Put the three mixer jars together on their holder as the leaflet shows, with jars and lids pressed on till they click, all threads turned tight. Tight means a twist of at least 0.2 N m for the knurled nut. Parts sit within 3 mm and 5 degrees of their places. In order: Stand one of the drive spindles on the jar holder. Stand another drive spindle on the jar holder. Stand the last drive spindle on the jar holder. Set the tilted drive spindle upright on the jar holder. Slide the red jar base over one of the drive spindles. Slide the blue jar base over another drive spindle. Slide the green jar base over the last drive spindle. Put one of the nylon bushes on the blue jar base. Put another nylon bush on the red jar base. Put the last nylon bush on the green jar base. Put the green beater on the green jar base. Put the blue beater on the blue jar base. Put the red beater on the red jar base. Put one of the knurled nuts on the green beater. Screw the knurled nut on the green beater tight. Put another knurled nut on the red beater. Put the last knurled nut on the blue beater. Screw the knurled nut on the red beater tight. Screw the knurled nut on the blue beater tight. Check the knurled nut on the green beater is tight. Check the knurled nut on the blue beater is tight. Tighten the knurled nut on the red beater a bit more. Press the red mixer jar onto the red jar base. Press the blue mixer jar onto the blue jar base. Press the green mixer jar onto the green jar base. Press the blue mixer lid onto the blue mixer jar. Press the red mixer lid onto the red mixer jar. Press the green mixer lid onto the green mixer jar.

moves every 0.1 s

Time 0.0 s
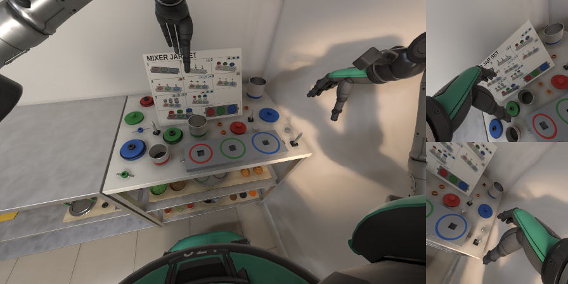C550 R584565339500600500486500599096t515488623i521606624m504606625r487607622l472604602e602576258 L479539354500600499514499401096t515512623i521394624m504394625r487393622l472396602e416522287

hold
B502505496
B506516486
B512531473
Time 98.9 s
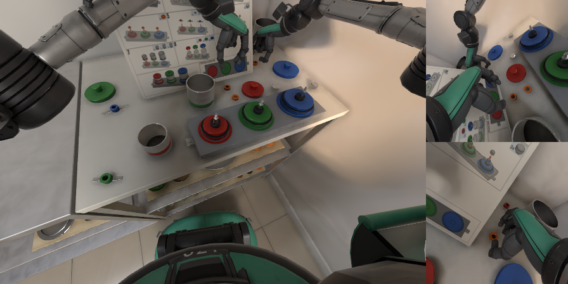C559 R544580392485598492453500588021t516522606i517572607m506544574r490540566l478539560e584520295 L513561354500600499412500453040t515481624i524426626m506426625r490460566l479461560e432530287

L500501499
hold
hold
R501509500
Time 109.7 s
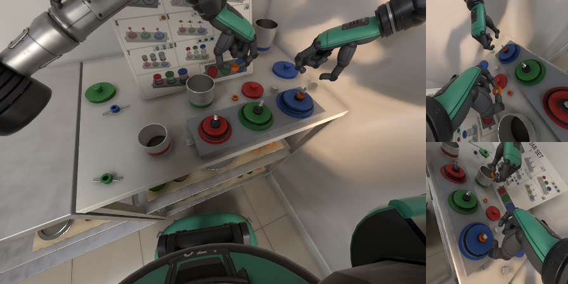C559 R566558334500600500412500547022t517521607i517573608m506543574r490541566l479540559e622521250 L512554333502600502403502478009t518470606i518437608m506456566r490459558l479460553e422531285

L480499445499518501500
L479505448499519501500m500499498r500499499l500499499e472509488
L480507452498518501500
L485511464498515501500
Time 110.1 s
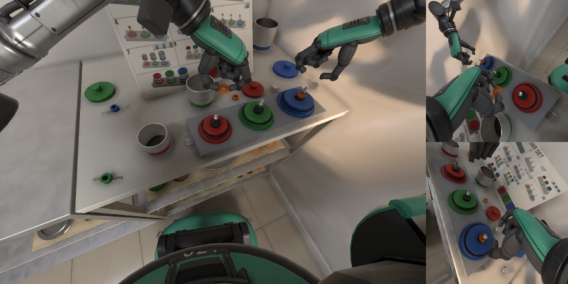C559 R566557334500600500412500547022t517521607i517573608m506543574r490541566l479540559e622521250 L504554311501600502400501503010t518470606i518437608m506455563r490458557l478459551e410535280

L491515477499511501500t500497499r499499499
L496516489499506501500
L498513496
L500508500
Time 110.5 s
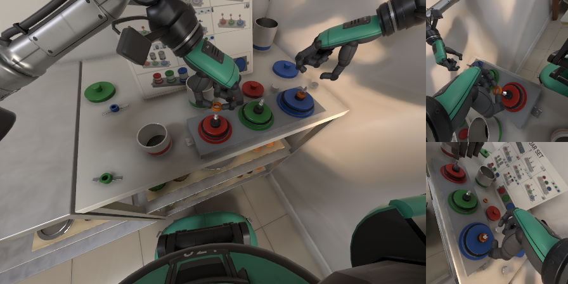C559 R566557334500600500412500547022t517521607i517573608m506543574r490541566l479540559e622521250 L501560305500600501401500514010t518471607i518437608m506455563r490458556l478459551e407539278

L500506500
hold
hold
hold
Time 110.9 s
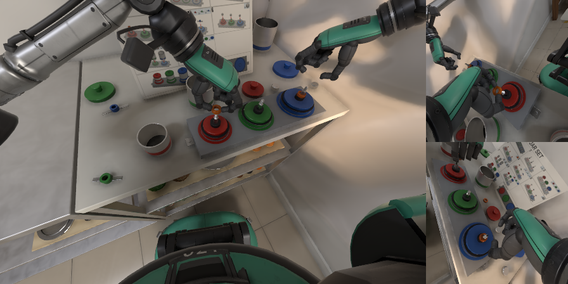C559 R566557334500600500412500547022t517521607i517573608m506543574r490541566l479540559e622521250 L501562305500600500401500513010t518471607i518437608m506455563r490458556l478459551e407539277

L500506499
L500511499
L499513499
L499513500
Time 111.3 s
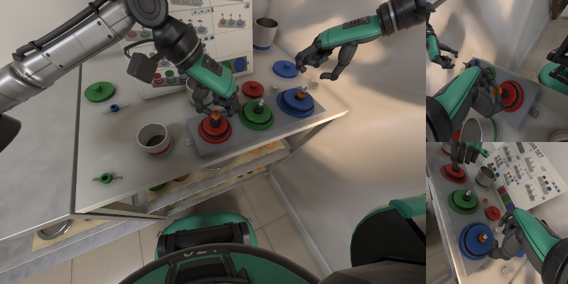C559 R566557334500600500412500547022t517521607i517573608m506543574r490541566l479540559e622521250 L501565305500600500401500514010t518471607i518437608m506455563r490458556l478459551e406541277

L500513500
L500512500
L500512499
L500511499
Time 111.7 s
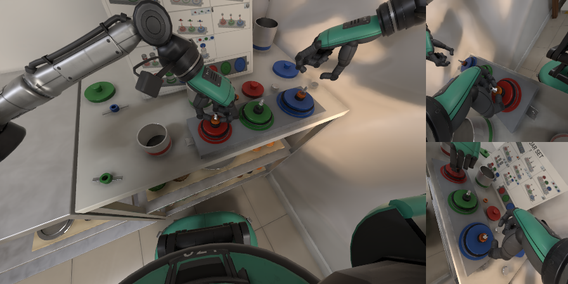C559 R566557334500600500412500547022t517521607i517573608m506543574r490541566l479540559e622521250 L501571305500600500401500513010t518471607i518437608m506455563r490458556l478459551e406544276

L500506500
hold
hold
hold
R488503502499500500500 L500501500500499500500t499498499i500503499
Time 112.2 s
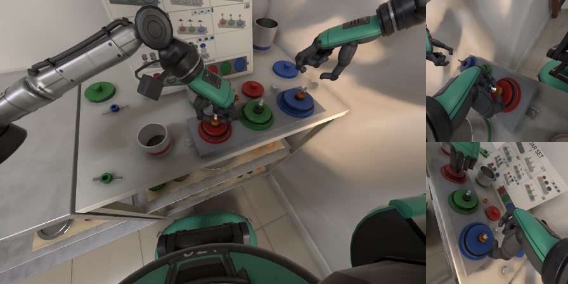C559 R566557334500600500412500547022t517521607i517573608m506543574r490541566l479540559e622521250 L501572305500600501401500513010t518471607i518437607m506455563r490458556l478459551e406545276

R474507504499499501500e495490513 L500500500500498500500t499500500i500501500
R459511506497497501500e490484523 Lt500501500i500499500
R450512508496496502500e485481531 Lt500502500i500498500e500498499
R445514509495496503500e479483537 Lt500503500i500498500
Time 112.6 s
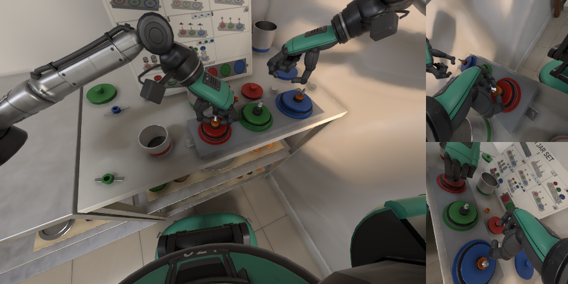C559 R548563337498600495410501543022t517521607i517573608m506543574r490541566l479540559e618517260 L501573306500600501401500512012t517472606i518435607m506455563r490458556l478459551e405545275

R444514510495496503500e475485539 L500498500t500504500i500497500
R445515510495496503500e472488539 L500486500t499508501i499493500m500501504r500500503l500501502
R447515508495495503500e470492537 L500472499t499507500m500501507r500501504l500502505
R457519506495496503500e473497530 L497466497500501500500t499503500m500501507r501503504l500501504
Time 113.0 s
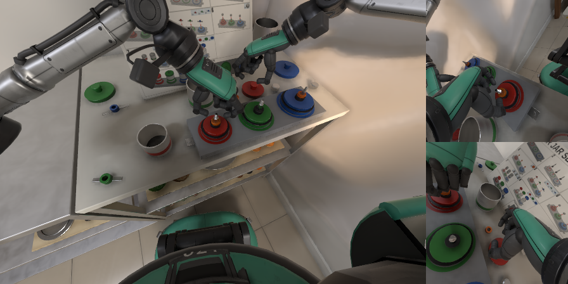C559 R525569340496599486407501536022t517521607i517573608m506543574r490541566l479540559e607510276 L501565305500600501401500512023t516480607i517428608m506456569r490459560l478460555e406542276

R470524504496497502500 L492472495500503500500m500500506r500501505
R484524503498498502500 L480485490500508500500t500499500m500500504r500500504l501500502
R493521501 L468499483500513500500r500499503
R498513500 L457508477499517500500r500500502l500500502e471506477
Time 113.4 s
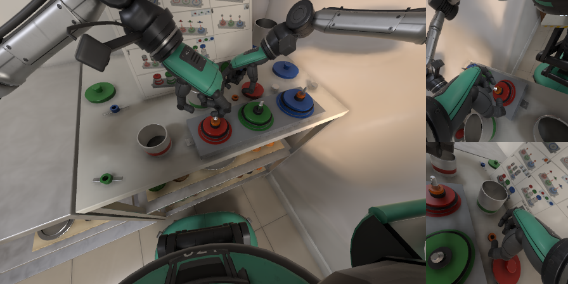C559 R519579341494598483406500534022t517521607i517573608m506543574r490541566l479540559e600513283 L491560300500600501403500525022t516479607i517428608m506456573r490459564l479460557e401540273

R500507500 L450512474499520500500m500500501r500500502l500500502
L446513472500522500500
L446514472500523500500
L447514472499523501500l501501501
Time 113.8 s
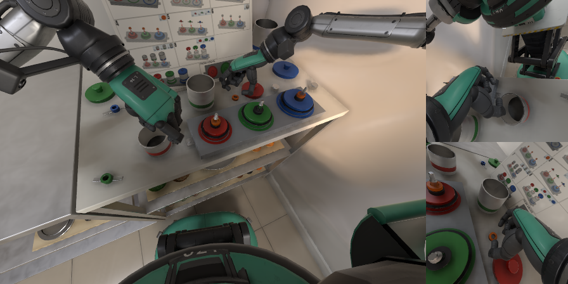C559 R519580342494598483406500534022t517521607i517573608m506543574r490541566l479540559e600514283 L469566289501600501416500554022t516479607i517428608m506457574r490459566l478460559e388543260

L447514472499523501500
L446514472499523501500e476494464
L447514472499522501500e478491463
L452513475499519501500e482490465
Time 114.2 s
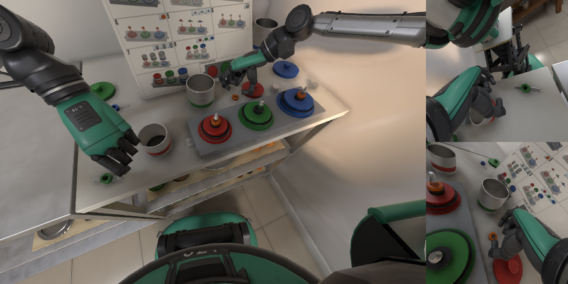C559 R519580341494598483406500534022t517521607i517573608m506543574r490541566l479540559e601514283 L446571277501600501437500578022t516479607i517428608m506457574r490459566l479461560e377541245

L459512479499516501500
R500500499 L472514485500510501500
L485516491500505500500
R500500500 L494513496
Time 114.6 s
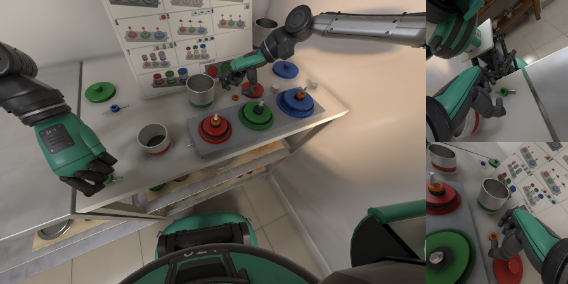C559 R519580341494598483406500534022t517521607i517573608m506543574r490541566l479540559e601514283 L436577272501600500448500585022t516479607i517428608m506457574r490459566l479461560e373538234

L498508499
L500504500
hold
L500500500
hold
R500501500
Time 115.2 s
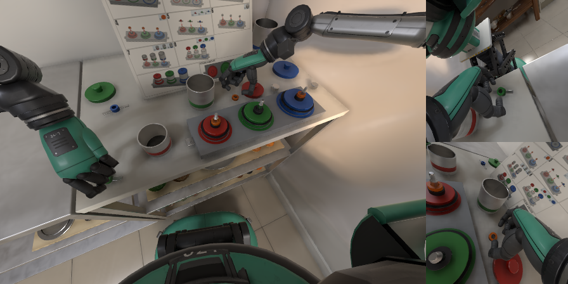C559 R519580341494598483406500534022t517521607i517573608m506543574r490541566l479540559e601514283 L436579272500600500448500585022t516479607i517428608m506457574r490459566l479461560e373539233

R501509500
R502516500
R502516500
R501511500
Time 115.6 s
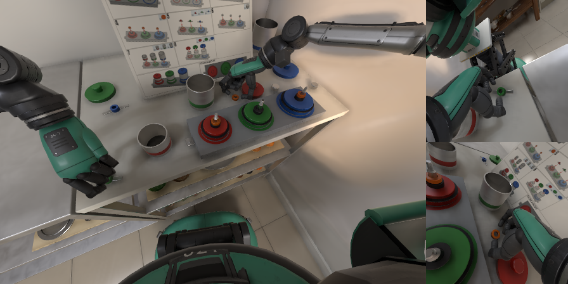C559 R520584341494598483406500534022t517521607i517573608m506543574r490541566l479540559e600516284 L436579272500600500448500585022t516479607i517428608m506457574r490459566l479461560e373539233

R500506500
hold
hold
R501500499500498499500t500503500i500497500
